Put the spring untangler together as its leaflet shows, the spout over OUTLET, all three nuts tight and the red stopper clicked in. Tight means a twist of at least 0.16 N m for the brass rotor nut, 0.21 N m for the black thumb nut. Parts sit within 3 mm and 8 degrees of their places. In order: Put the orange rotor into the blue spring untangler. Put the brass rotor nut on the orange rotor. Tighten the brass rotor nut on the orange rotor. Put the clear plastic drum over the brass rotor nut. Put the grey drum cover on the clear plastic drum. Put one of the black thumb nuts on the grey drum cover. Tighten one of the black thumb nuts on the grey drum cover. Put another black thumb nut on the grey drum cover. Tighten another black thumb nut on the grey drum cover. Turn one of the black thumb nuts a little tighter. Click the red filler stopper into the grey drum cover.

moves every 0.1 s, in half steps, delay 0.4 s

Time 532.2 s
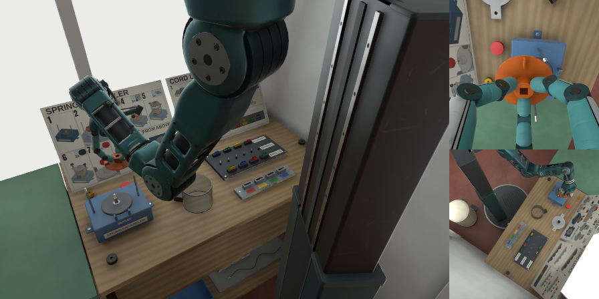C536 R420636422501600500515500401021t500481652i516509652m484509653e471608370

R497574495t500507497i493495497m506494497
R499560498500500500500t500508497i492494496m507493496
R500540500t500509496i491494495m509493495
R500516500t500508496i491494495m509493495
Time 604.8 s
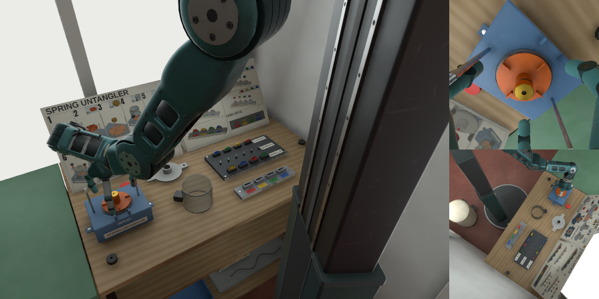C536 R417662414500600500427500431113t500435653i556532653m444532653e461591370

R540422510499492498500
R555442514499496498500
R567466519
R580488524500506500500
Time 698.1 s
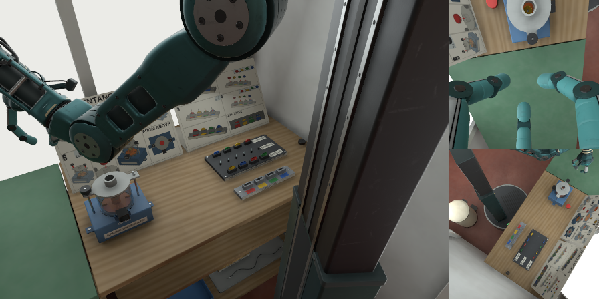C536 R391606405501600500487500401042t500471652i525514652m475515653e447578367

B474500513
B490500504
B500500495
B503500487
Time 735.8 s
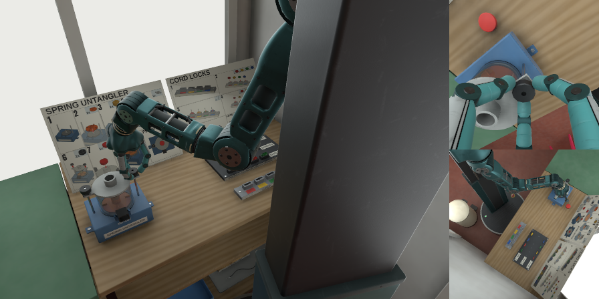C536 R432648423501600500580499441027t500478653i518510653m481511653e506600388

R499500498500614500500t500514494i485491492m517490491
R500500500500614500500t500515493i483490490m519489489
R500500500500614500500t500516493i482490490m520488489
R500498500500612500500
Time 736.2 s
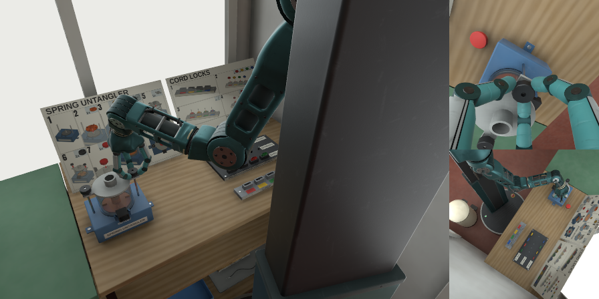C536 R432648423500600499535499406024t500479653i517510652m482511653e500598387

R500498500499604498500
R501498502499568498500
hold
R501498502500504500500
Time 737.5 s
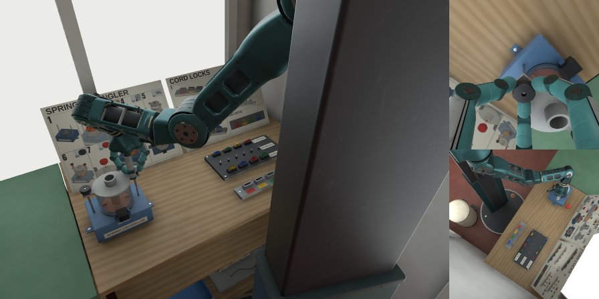C536 R432648423500600499432500427025t500479653i518510653m481511653e483587392

R502500499502388499500i501501499
R500500500501388502500i502501499
R500500500501388502500
R503500501501388502500
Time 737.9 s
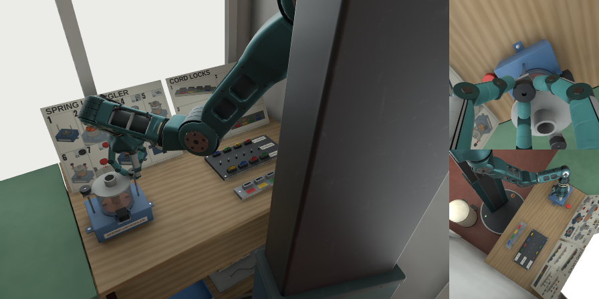C536 R432648423500600498476498403030t500476653i520511653m479512653e493594388

R501500502500396500500
R501500502501434502500
R501500502501474502500
hold
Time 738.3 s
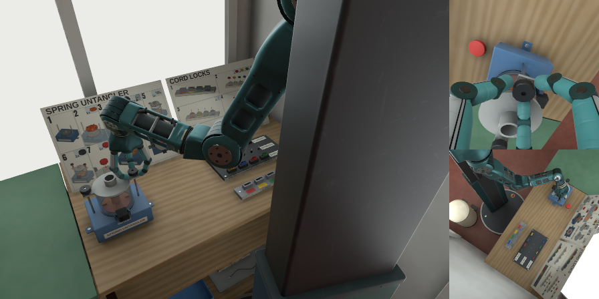C536 R432648423501600499554499416033t500475653i521512652m479512653e504599387

R500500500
Rt500504500i499499501m503498500
Rt500506500i497498501m505497500
R500500500498502501500i496498500
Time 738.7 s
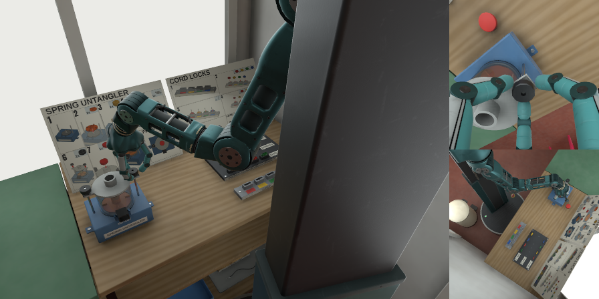C536 R432648423501600500583500444033t500475653i522513652m479512653e506600388

Rt500501499i495497499
R502500499499504498500i495497500m501499499
R502500499500512500500t500504498i499499499m504498498
R500500500500526500500t500510496i493496496m510494495
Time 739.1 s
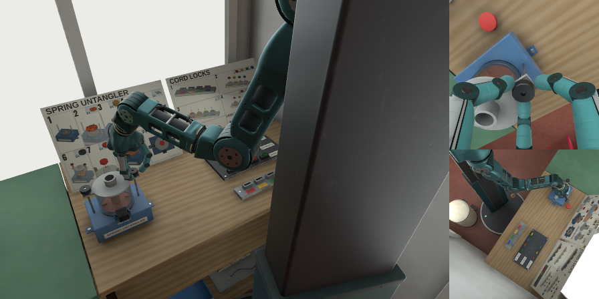C536 R432648423501600500583500444028t500478653i520512653m481511653e506600388

R500502500500560500500t500516494i486492492m517490491
R502500499499592498500t500514495i487492493m516491492
R502500499500610500500m516490492
R500500500502612499500t500515493i485491492m518489490
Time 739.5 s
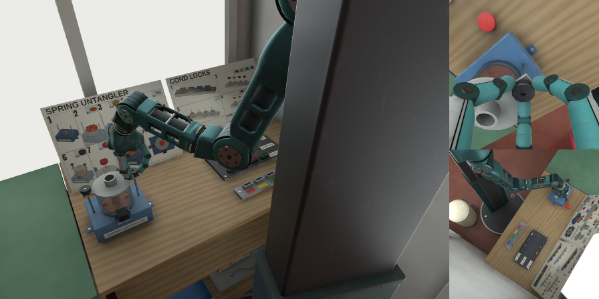C536 R432648423500600499579499439026t500478653i518510653m481511653e506600388

R500500500502614499500t500516492i484490491m520488489
R500500500499614498500t500517492i483490490m520487488
R500500500499612498500m520487488
R500498500500604500500
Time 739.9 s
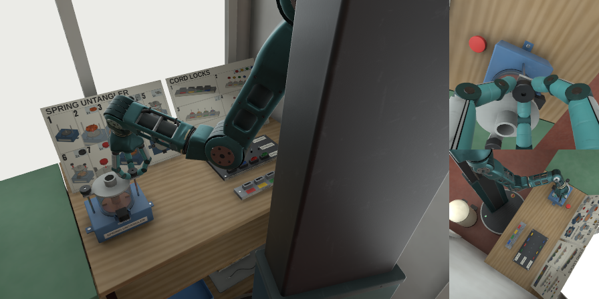C536 R432648423500600499525499403024t500480653i517510652m482510653e498597387

R500498500500568500500
R501498502
R501498502500504500500t500514494i485491492m517489491
R501498502500500500500t500512495i488493494m515491493
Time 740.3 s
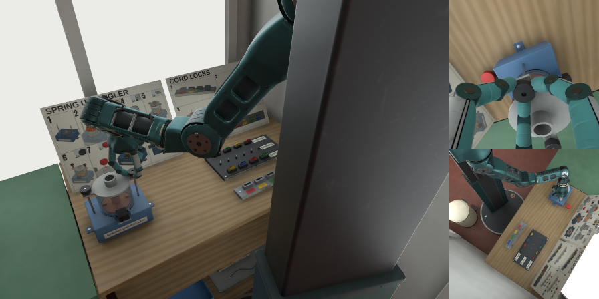C536 R432648423500600499447499415023t500480652i517510652m482510652e485589391

Rt500513494i486492492m517489491
Rt500511495i489493494m514491493
Rt500504499i496498498m505497498
R500500500500496500500t500499500i501500500m499500500
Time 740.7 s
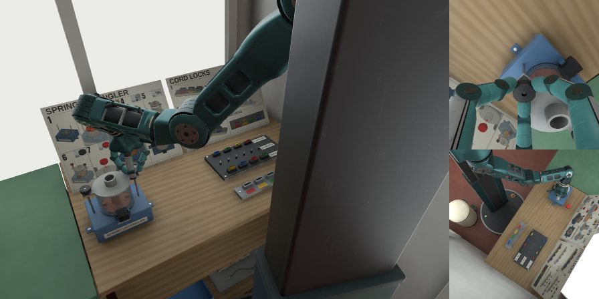C536 R432648423499600500430499428023t500480652i517510652m482510653e483587392

R500500500500486500500t500499500m499501500
R500500500500472500500t500498500i501501500m498501500
R500500500500438500500t500498500i501501500
R502500499500406500500t500497499i502501499m498501499
R502500499500392500500
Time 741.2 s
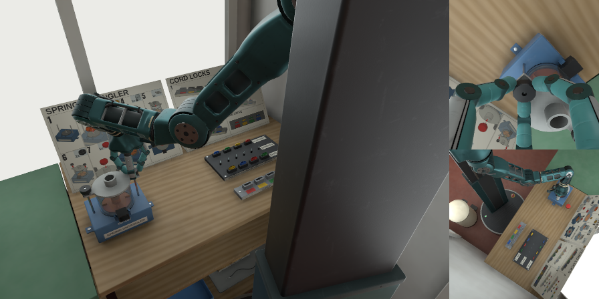C536 R432648423500600500432499427027t500479653i519511652m481511653e483587391

R502500499500390500500
R503500501500388500500i501500500
R503500501500386500500i500500501
R501500502501388502500i500500501
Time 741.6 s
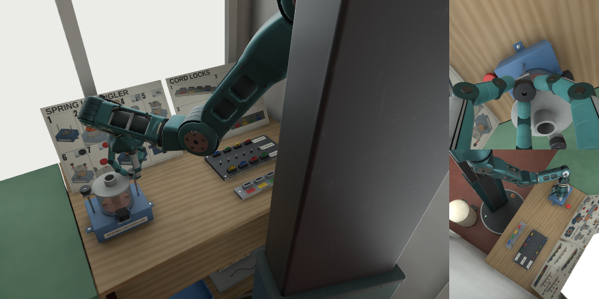C536 R432648423500600499476499403031t500476652i520512652m479512653e493594388

R500500500501396502500i500500501
R500500500501434502500
R501500502499474503500
R501500502498496501500
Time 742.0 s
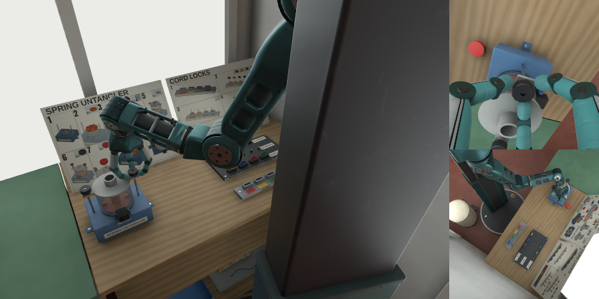C536 R432648423502600499555499416033t500475652i521512652m479512652e504599387

R500500500
Rt500502501i497498500m502499501
Rt500504501i495497500m504498501
Rt500504500m504498500
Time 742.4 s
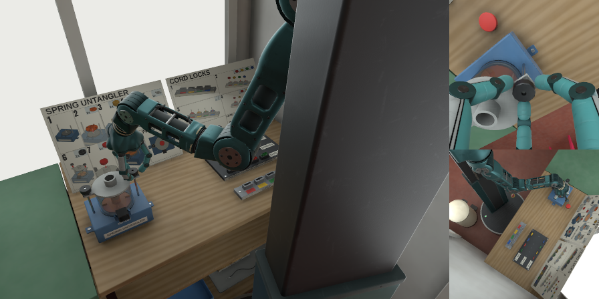C536 R432648423500600500583500444033t500475652i521512653m479512652e506600388

R502502499500502500500t500506500i495497500m505497500
R502502499500504500500t500504499i496497498m505497498
R500502500499512498500t500509496i489493494m512493494
R500502500499526498500t500515492i482490489m518489489
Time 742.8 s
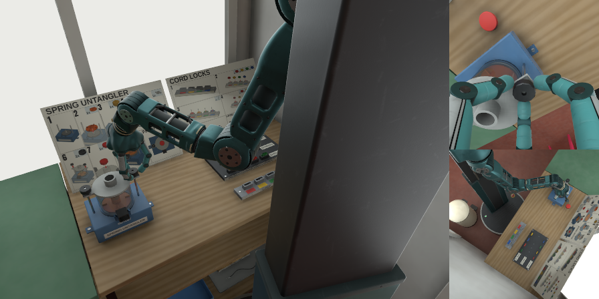C536 R432648423500600500583499444028t500478653i519511653m480511653e506600388

R502502499500560500500t500511494i486492492m514492492
R502500499500592500500t500511495
R500500500500608500500i486492493m514492493
R500500500500612500500t500513494i485491492m516490491
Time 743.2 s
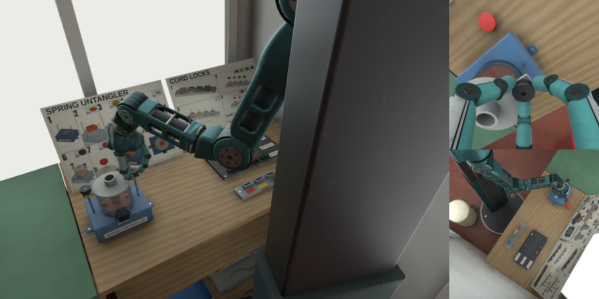C536 R432648423501600499579499438025t500479653i517510653m482510653e505600388

R500498500502614499500t500515494i483490491m518489490
R500500500499614498500t500515493i482489490m519489489
R500500500499612498500
R501498502500606500500
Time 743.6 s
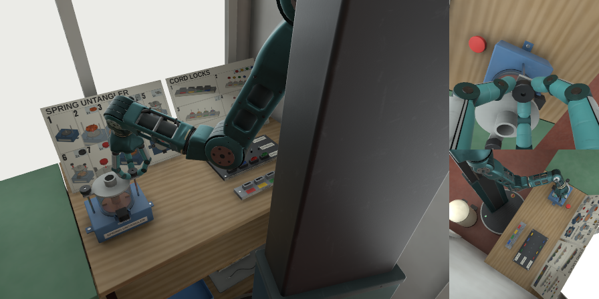C536 R432648423500600499525499403024t500479652i517510652m482510652e498597387

R501498502502568499500
hold
hold
R501498502498500501500
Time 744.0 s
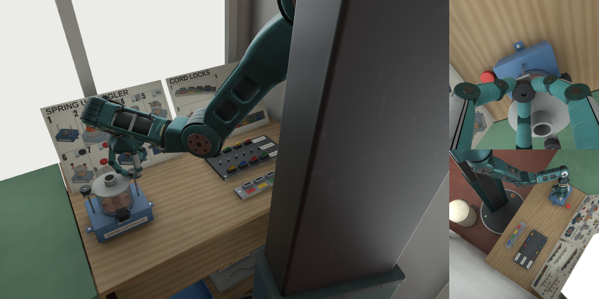C536 R432648423499600499446499416024t500480652i517510652m482510652e485589391

hold
hold
R501498502500498500500t500511495i486492492m515491492
R501498502500496500500t500504499i495497498m505497498
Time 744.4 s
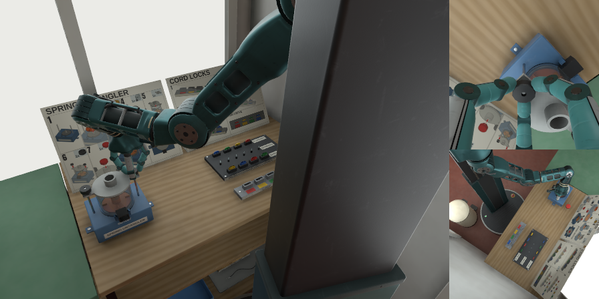C536 R432648423500600500430500428024t500480652i517510652m482510652e483587392

R501498502500486500500t500499500i501500500m499500500
R501500502500470500500t500499500m499501500
R500500500501438502500t500498500i501501500m499501500
R502500499501406502500t500498500i501501500m498501500
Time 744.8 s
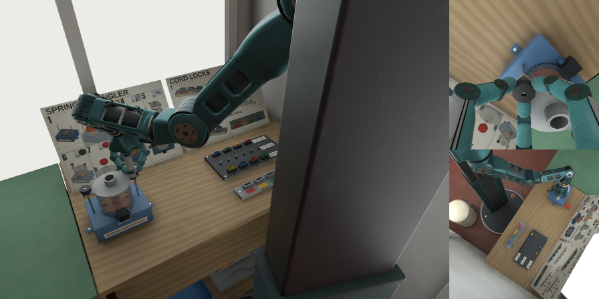C536 R432648423500600499430499428024t500480652i517510652m482510652e483587392

R502500499500390500500t500498499i501500499
R502500499500388500500
R502500499500388500500t500499500i502501500
R500500500501388502500
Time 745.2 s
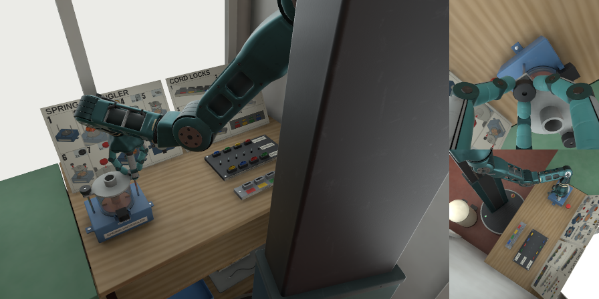C536 R432648423500600499457499410029t500477652i520511653m480511653e489592389

R501500502501388502500
R501500502501394502500
R501500502501434502500
R501500502500474500500t500499500
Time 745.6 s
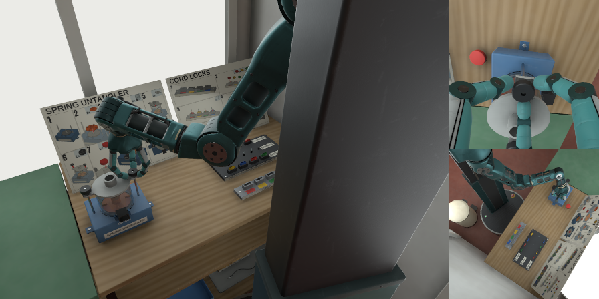C536 R432648423501600499536498407032t500476652i521512652m479512653e501598387

hold
hold
Rt500502500i497499500m503498500
R502500499500502500500t500504500i496497500m505497500
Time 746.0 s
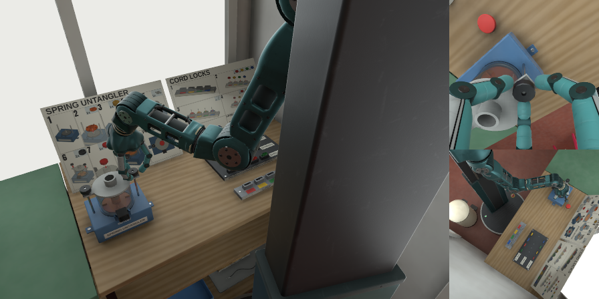C536 R432648423501600500583500444033t500476652i521512653m479512653e506600388

Rt500504500
R500500500500504500500t500504501i495497500m500500499
R500502500500512500500t500501499i498499499m503498498
R500502500500526500500t500506497i492495496m511494495
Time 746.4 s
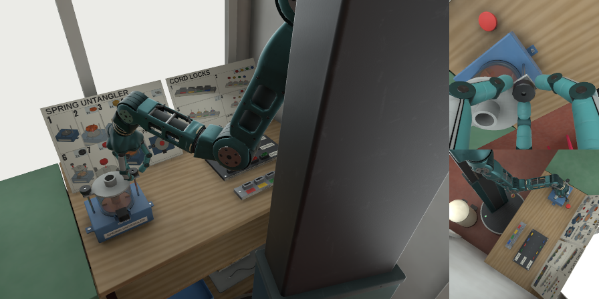C536 R432648423501600500583499444031t500476652i521512653m480512653e506600388

R500502500500560500500t500510495i486492492m517490492
R500500500500592500500m515491493
R500500500500608500500t500511495m515491492
R500500500500614500500t500512494i485492492m517490491
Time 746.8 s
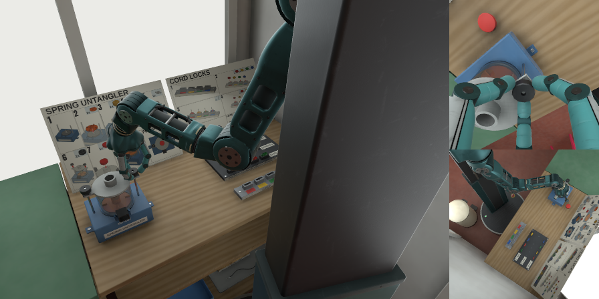C536 R432648423501600500579499439027t500478653i518510653m481511653e506600388

R500498500500614500500t500514494i484491491m519489490
R501498502500614500500t500514494i483490490m520488489
R501498502500612500500
R501498502499604498500
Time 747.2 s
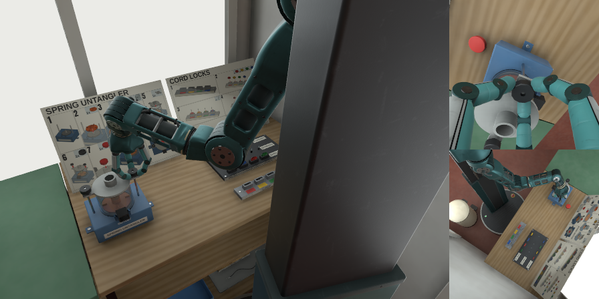C536 R432648423500600499525499403024t500479652i517510652m482510652e498597387

R501498502501568497500
R501498502499526498500
hold
R501498502498500501500
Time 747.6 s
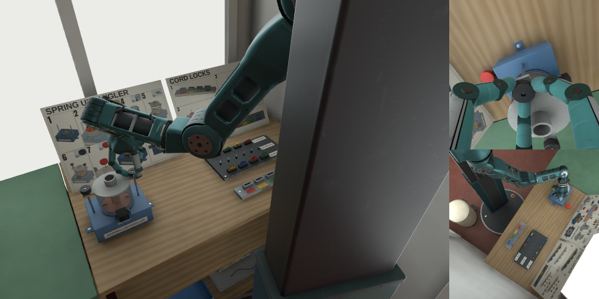C536 R432648423499600499447499415024t500479652i517510652m482510652e485589391

hold
Rt500510495i486492493m515491492
R501498502500498500500t500504499i495497498m505497498
R501498502500496500500t500499500i501500500m499500500
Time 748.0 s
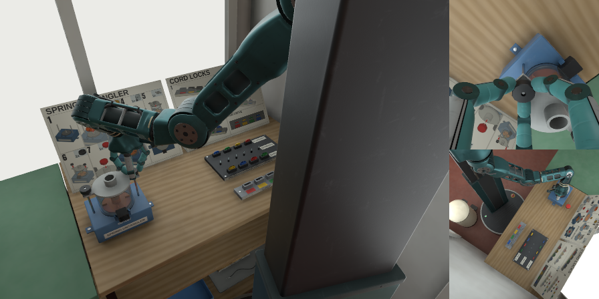C536 R432648423500600499430499428024t500479652i517510652m483510652e483587392

R501498502500486500500t500499500
R501500502499470503500t500498500i501501500m499501500
R500500500499438503500t500498499i501501499m498501499
R502500499500406500500t500498499
R502500499500390500500t500499500m499501500
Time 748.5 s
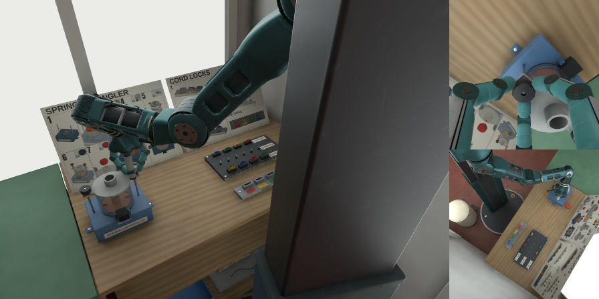C536 R432648423500600500433500426028t500478652i519511653m481511653e483587391

R502500499500388500500i502501500m498501500
R502500499500388500500t500499501
R500500500501388502500
R501500502501388502500i501501501
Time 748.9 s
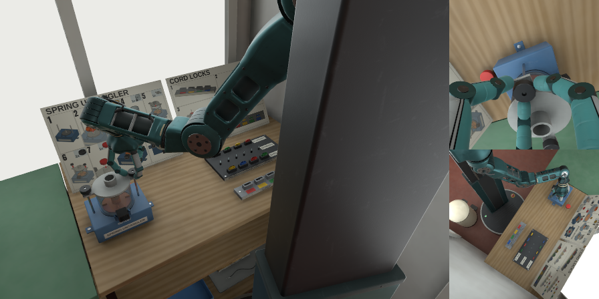C536 R432648423500600499486499401031t500476651i520511652m479512652e492594388

R501500502501396502500t500499500
R501500502501434502500
R501500502501474502500
hold
